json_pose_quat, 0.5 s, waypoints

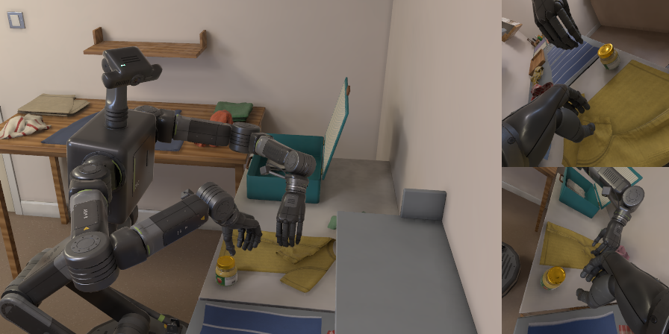R 423 -212 140, 0 0 -100, 44 90 0, 22, tips 15 28 124, 21 65 125, 4 65 125, -13 66 122, -28 68 109. L 536 -47 72, 0 0 -100, 15 99 0, 29, tips 15 -25 124, 21 -68 125, 4 -69 125, -12 -69 122, -27 -71 109. Base. Camera 636 -1375 951, -13 89 -44, 99 15 0
{"right": {"position": [0.423, -0.212, 0.140], "rotation": [0.001, 0.226, 0.974, 0.001], "gripper": 0.022, "thumb": [0.015, 0.028, 0.124], "index": [0.021, 0.065, 0.125], "middle": [0.004, 0.065, 0.125], "ring": [-0.013, 0.066, 0.122], "little": [-0.028, 0.068, 0.109]}, "left": {"position": [0.536, -0.047, 0.072], "rotation": [0.001, -0.075, -0.997, -0.002], "gripper": 0.029, "thumb": [0.015, -0.025, 0.124], "index": [0.021, -0.068, 0.125], "middle": [0.004, -0.069, 0.125], "ring": [-0.012, -0.069, 0.122], "little": [-0.027, -0.071, 0.109]}, "base": [0.000, 0.000, 0.000]}

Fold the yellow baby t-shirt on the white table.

{"right": {"position": [0.365, -0.016, 0.094], "rotation": [0.002, 0.047, 0.999, 0.002], "thumb": [0.015, 0.029, 0.124], "index": [0.021, 0.066, 0.125], "little": [-0.028, 0.067, 0.109]}, "left": {"position": [0.547, -0.051, 0.052], "rotation": [0.001, -0.199, -0.980, 0.000], "thumb": [0.015, -0.024, 0.124], "index": [0.021, -0.069, 0.125], "middle": [0.004, -0.070, 0.125], "ring": [-0.012, -0.070, 0.122], "little": [-0.027, -0.072, 0.109]}}
